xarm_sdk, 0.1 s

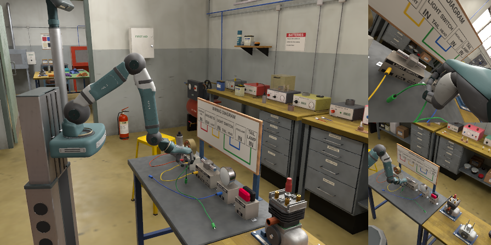R 573 45 910, 30 4 -95, 95 2 30, 0, tips 18 37 107, 20 49 108, 7 45 63. Base. Camera 479 -1338 1521, 5 96 -27, 100 -5 0
arm.set_servo_cartesian([572.6, 45.3, 909.9, 162.5, -1.7, 92.0])
arm.set_gripper_position(0)
arm.move_thumb(17.7, 37.2, 107.2)
arm.move_index(19.7, 49.4, 107.7)
arm.move_middle(6.6, 45.0, 62.6)
base.move(0.0, 0.0, 0.0)

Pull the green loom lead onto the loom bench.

arm.set_servo_cartesian([571.1, 44.3, 909.4, 162.5, -1.8, 92.0])
arm.move_thumb(19.8, 54.9, 96.1)
arm.move_index(22.5, 34.6, 96.3)
base.move(0.1, 0.0, 0.0)
